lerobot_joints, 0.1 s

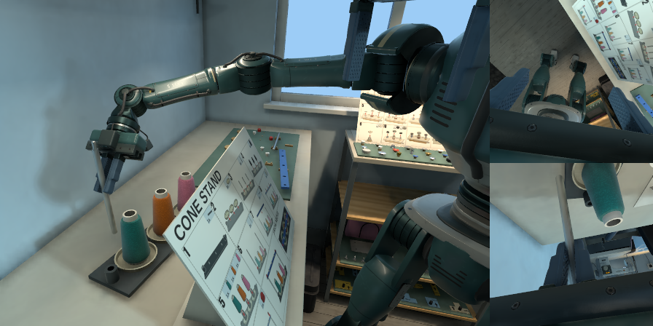R joints 84 45 -102 34 -34 63 100, 652 -402 991, 43 55 -72, -79 61 0, 11. L joints 127 14 -89 93 -53 97 -98, 352 -9 1257, 0 0 -100, 0 -100 0, 110. Torso joints 456. Base. Camera 635 187 1295, -43 -80 -42, -89 46 3
{"right_j1.pos": 84.1, "right_j2.pos": 45.4, "right_j3.pos": -102.2, "right_j4.pos": 34.3, "right_j5.pos": -34.1, "right_j6.pos": 62.9, "right_j7.pos": 100.1, "right_grip.pos": 10, "left_j1.pos": 127.0, "left_j2.pos": 13.5, "left_j3.pos": -89.0, "left_j4.pos": 92.6, "left_j5.pos": -53.4, "left_j6.pos": 97.3, "left_j7.pos": -98.1, "left_grip.pos": 100, "t1.pos": 455.7, "forward.pos": 0.0, "left.pos": 0.0, "turn_left.pos": 0.0}

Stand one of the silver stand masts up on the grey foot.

{"right_j1.pos": 86.3, "right_j2.pos": 44.4, "right_j3.pos": -106.7, "right_j4.pos": 39.2, "right_j5.pos": -31.6, "right_j6.pos": 58.0, "right_j7.pos": 102.7, "right_grip.pos": 0, "left_j1.pos": 127.1, "left_j2.pos": 13.5, "left_j3.pos": -88.9, "left_j4.pos": 92.5, "left_j5.pos": -53.2, "left_j6.pos": 97.5, "left_j7.pos": -98.2, "left_grip.pos": 100, "t1.pos": 454.2, "forward.pos": 0.1, "left.pos": 0.2, "turn_left.pos": 0.0}
